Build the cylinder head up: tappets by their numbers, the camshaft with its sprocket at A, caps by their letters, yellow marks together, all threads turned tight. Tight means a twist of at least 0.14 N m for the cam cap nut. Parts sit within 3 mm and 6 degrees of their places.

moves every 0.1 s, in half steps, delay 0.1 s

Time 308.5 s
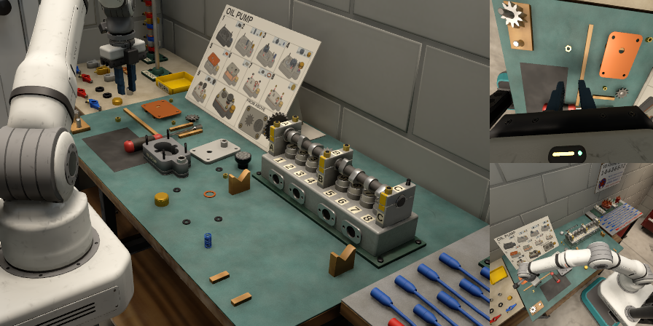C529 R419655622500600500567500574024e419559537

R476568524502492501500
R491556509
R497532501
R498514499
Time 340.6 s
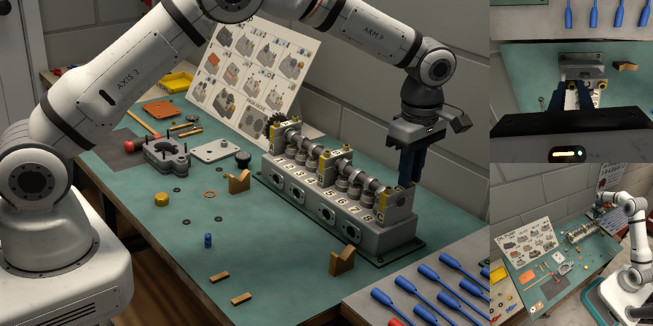C529 R577644493500600500429500429020e493550471

hold
hold
hold
hold
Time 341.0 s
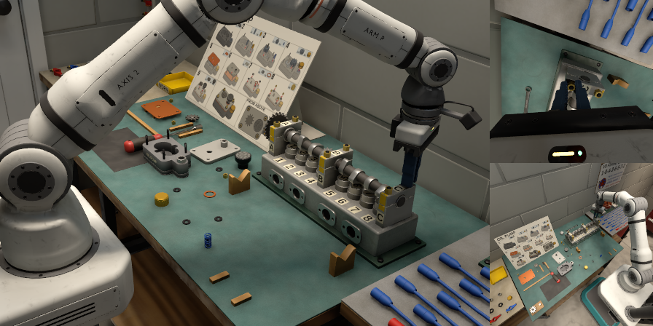C529 R577644492500600501446501416012e493551471

R499500502500526500500
R499500502500572500500
R499500502500610500500
R499500502500624500500
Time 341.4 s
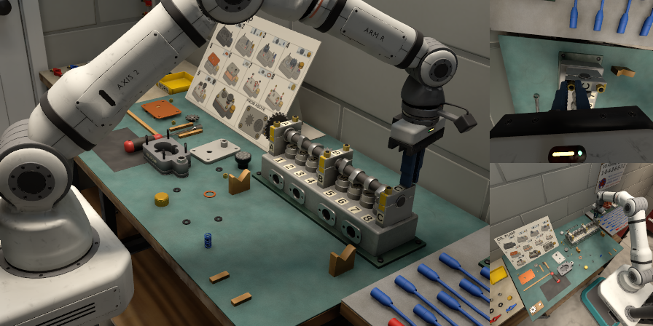C529 R577644492500600501423501437012e493550471

R501500503500624500500
R501500503500624500500
R501500503500624500500
R501500503500626500500
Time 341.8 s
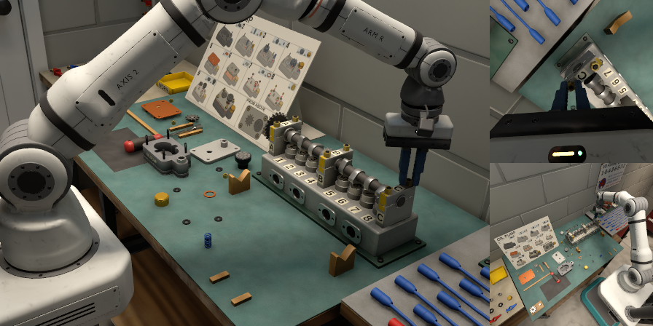C529 R577644492500600501400500508012e493550471

R502500501500626500500
R502500501500626500500
R502500501500624500500
R502500501500624500500
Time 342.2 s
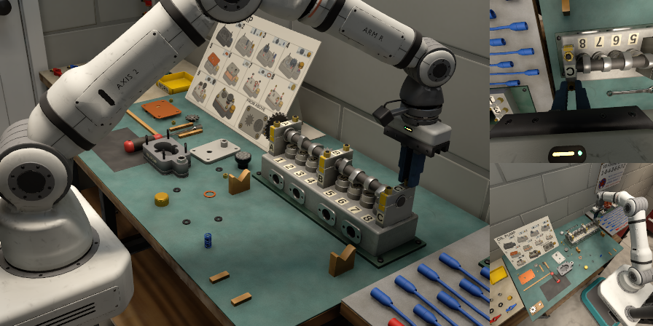C529 R577644492500600501452499588012e493550471

R502500501500624500500
R502500501500626500500
R502500501500626500500
R502500501500626500500
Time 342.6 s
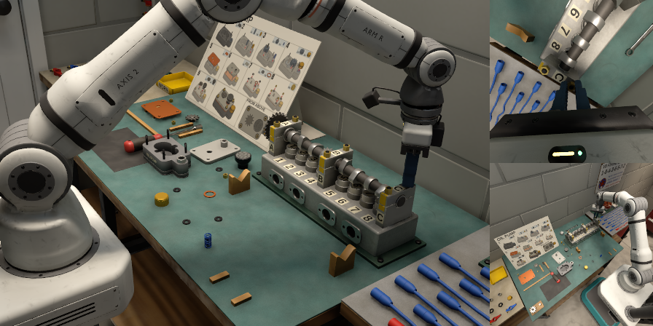C529 R577644492500600501537499593012e493550471

R503500499500624500500
R503500499500624500500
R503500499500624500500
R503500499500624500500
